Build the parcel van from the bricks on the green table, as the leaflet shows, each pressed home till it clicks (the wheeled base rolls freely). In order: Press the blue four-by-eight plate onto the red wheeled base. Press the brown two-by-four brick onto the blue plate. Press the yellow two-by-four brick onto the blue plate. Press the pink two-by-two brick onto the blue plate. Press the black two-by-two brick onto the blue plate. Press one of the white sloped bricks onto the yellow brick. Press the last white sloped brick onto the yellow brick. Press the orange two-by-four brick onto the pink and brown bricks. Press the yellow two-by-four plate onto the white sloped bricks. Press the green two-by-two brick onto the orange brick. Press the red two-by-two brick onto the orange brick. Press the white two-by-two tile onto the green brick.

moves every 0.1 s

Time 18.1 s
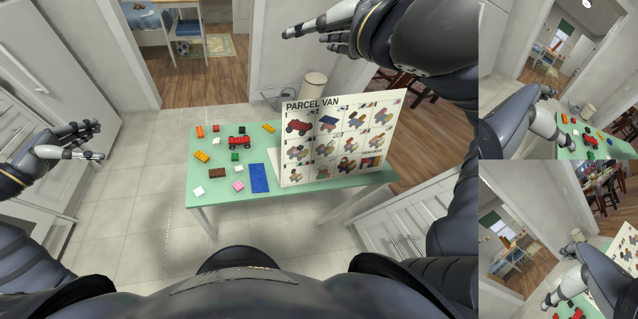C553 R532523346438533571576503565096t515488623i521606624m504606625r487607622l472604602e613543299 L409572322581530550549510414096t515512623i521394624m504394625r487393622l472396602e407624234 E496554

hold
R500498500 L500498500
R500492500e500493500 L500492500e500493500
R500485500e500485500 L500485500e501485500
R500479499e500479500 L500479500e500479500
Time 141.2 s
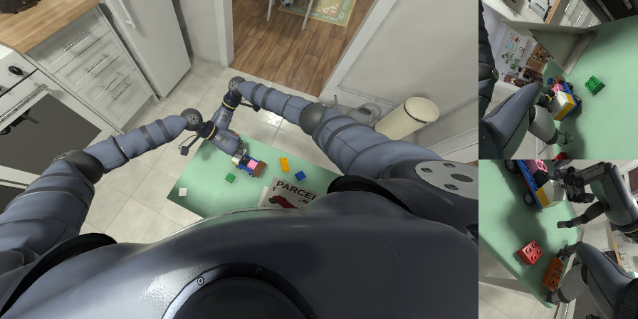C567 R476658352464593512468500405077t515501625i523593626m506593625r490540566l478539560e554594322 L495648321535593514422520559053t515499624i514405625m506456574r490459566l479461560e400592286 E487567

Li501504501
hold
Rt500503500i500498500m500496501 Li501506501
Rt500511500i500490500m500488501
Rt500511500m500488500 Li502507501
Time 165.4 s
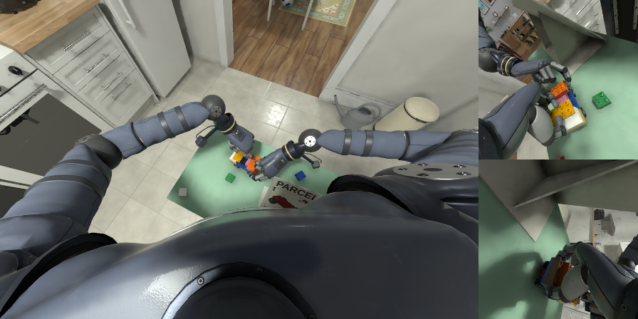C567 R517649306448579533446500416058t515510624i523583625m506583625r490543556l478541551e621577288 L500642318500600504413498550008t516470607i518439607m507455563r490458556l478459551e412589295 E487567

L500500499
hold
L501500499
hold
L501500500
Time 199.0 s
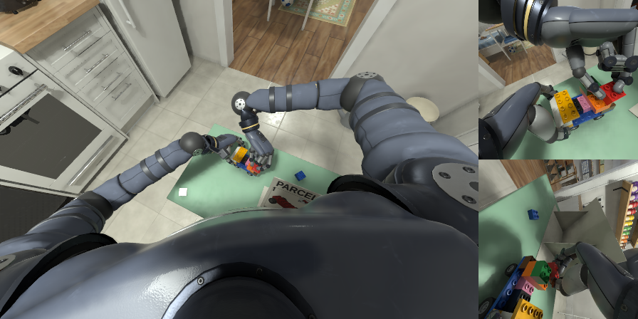C567 R515637304478582448584488446018t514530624i525570627m506557622r490543556l478542551e575576328 L496649320532593480446500416058t515489624i524416625m506415625r490458556l478458551e401609264 E487567

Rt508517494i496477492m500506503
R499501501t509521493i495473491m500505503
R499501500t509524492i495472490m500504503
R499501499t509525491m500503503e498497502
R500502499i497475492m501505503
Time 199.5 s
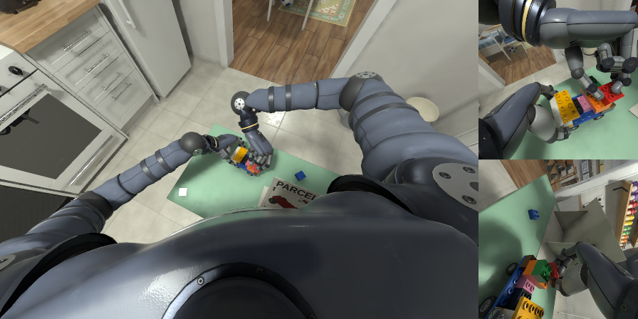C567 R514637304478583448583488446017t514530624i524569627m506556622r490543556l478542551e574575328 L496649320532593480446500416058t515489624i524416625m506416625r490458556l478458551e401609264 E487567

R501502499t508524491i497476492m501506503
R501504500t508522493i497477493m501507504
R501505500t508520493m500508504
R500506499t508518494i496478493
R500507499t509517495i496479494
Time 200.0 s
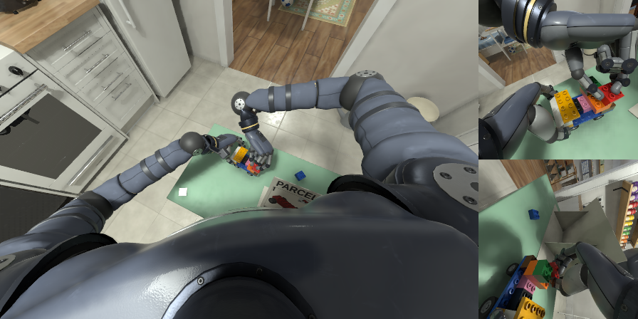C567 R515637304478582448584488446017t514531624i525570627m506556622r490543556l478542551e574575329 L496649320532593480446500416058t515489624i524416625m507416625r490458556l478458551e401609265 E487567

R500507499500500499500t509516495
R500508499t509517494 L500501500500500500500
Rt503518494i497480494m500499499
R500507499t503520493i497479494m500498499
R500506499t504523492i497477493m500496499 Lt502479498i499511500l500500499
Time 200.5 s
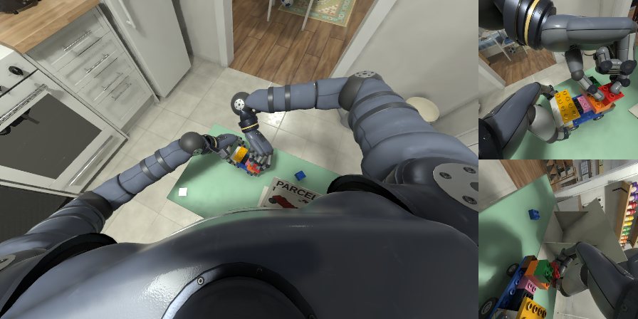C567 R515638304479582447584487447017t512531623i525570627m506556621r490543556l478542551e574575329 L496648320532593480446500416058t515489624i524416625m507416625r490458556l478458551e401609265 E487567

R500504499501500500500t506527489i496475492m500494499
R500503499t507529488i496474491m500493498
R500501499m500494498
Rt508527489i495475492
Rt508525490i494476492m500495498 L500500501
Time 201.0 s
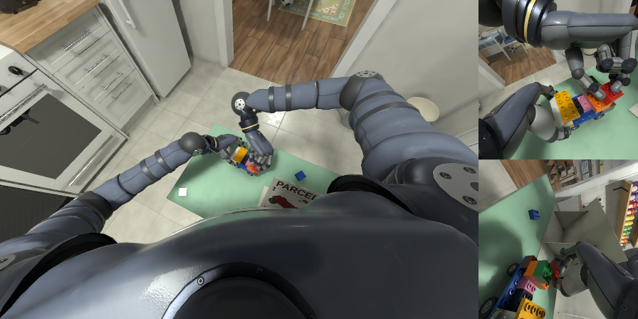C567 R515637304478583448583488446015t511532623i527569627m506556621r490543556l478542551e575575328 L496649320532593480446500416058t516489625i524416626m507416625r490457556l478458551e400609264 E487567

Rt508522492i494478493m500497499
Rt507520493i495479494m500498500
Rt507518494i495480494m500499500
hold
Rt508517495m500500501
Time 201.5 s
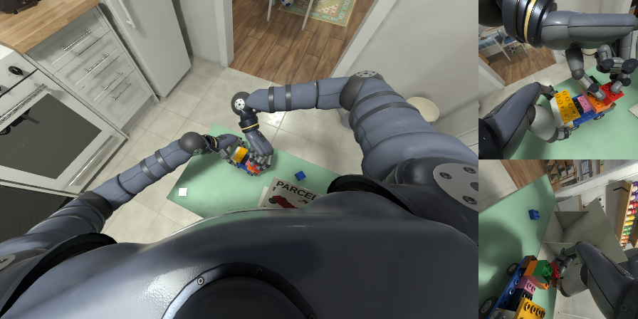C567 R515637304478583448584488446016t512532623i525570627m506556621r490543556l478542551e574575328 L496649320532593480446500416058t516489625i524416626m507416625r490457556l478458551e401609264 E487567

R500502499500501500500
R500502500498505498500t508520494i496479494m500499501
R500502500496508496500
R499503500495509495500
R499503501494508494500 Lt500479497i499510499r500499500
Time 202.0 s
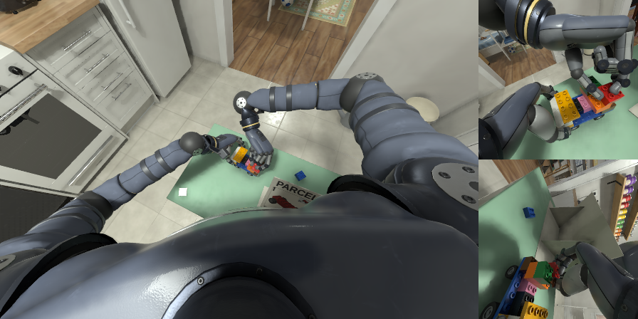C567 R514637304477581446578482440016t513531624i525570627m506555622r490543556l478542551e575576328 L496649320532593480446500416058t516489625i524416626m507416625r490457556l478458551e400609264 E487567

R499503501494506493500t507519494i497480494m500501500
R498503501493504493500t507518494
R498504501493502494500
R499503501494501495500
Rt508520493i496479494m500499500
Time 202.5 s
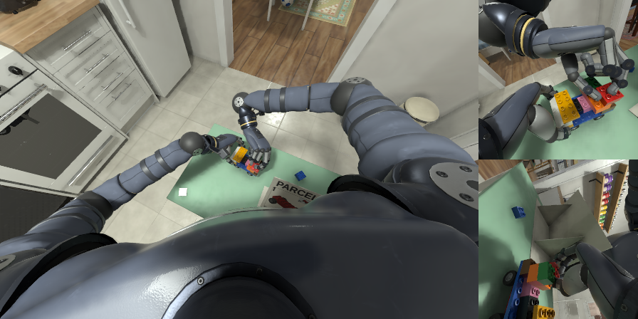C567 R514638305482576438571466438016t512531623i526570627m506556621r490543556l478542551e571579328 L496649320532593480446500416058t515489624i524416625m507416625r490457556l478458551e401609264 E487567

Rt508521493m500498500
R500502499500500499500
hold
Rt509520493m500499500
Rt509519494
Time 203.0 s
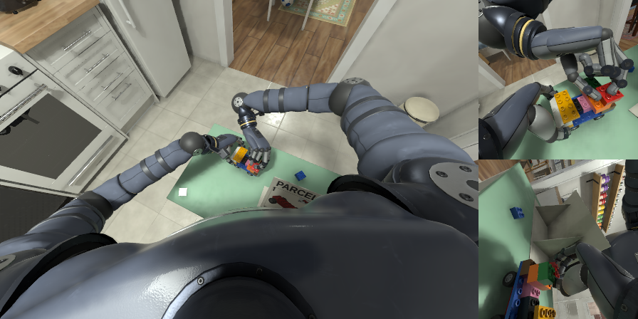C567 R514638305482576437570465438016t512532623i526570627m506555622r490543556l478542551e570579328 L496649320532593480446500416058t515489624i524416625m506416625r490457556l478458551e401609264 E487567

R501503500499500501500t509518494i495480494 L500500500
R502504501497500501500
R502505501497501501500
R501505501497500501500
R501505501
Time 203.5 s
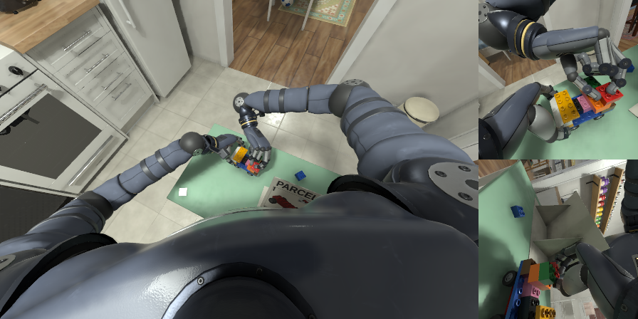C567 R514638305480573434571465439016t511532623i525570627m505556622r490543556l478542551e570580327 L496649320532593480446500416058t515489624i524416625m506416625r490457556l478458551e401609264 E487567

R501506501
R501507500
R501507500500501498500
R501507500t506519494i497479494
R501508500m500498500
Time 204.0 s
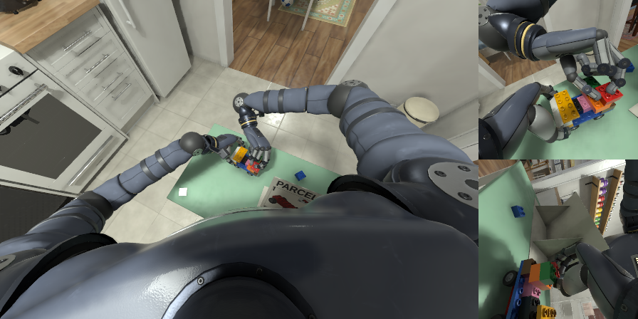C567 R514638306481573434571464440016t510532623i525570627m505556621r490543556l478542551e570580327 L496649320532593480446500416058t515489624i524416625m506416625r490457556l478458551e401610265 E487567

hold
Rt507519494
R501506499
R501505499e499499501
R500504499500500500500
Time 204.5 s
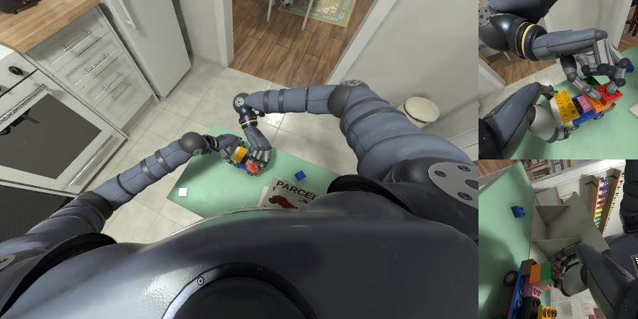C567 R514638306481573434571464439015t509533623i526570627m505557621r490543556l478542551e570580328 L496649320532593480446500416058t515489624i524416625m506416625r490457556l478458551e401610264 E487567

R500503499
hold
hold
R500502499503500498500
R500502499507500496500t507518494i496480494m501498500
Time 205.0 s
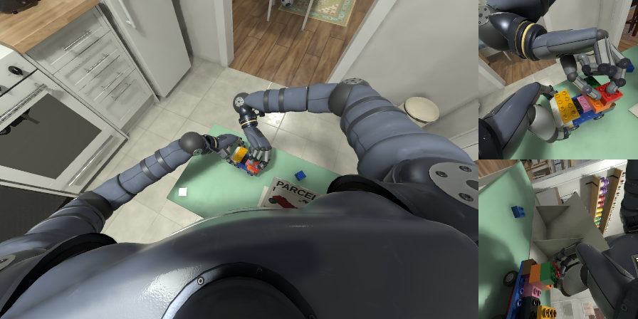C567 R514638305481574435571465439016t510532623i526570627m505556621r490543556l478542551e570579328 L496649320532593480446500416058t515489624i524416625m506416625r490457556l478458551e401609264 E487567

R500502499509500494500
R500502500510501493500
R500502500509501494500
R501503501508500495500t505520493
R501504501505500496500t505522492i496479494
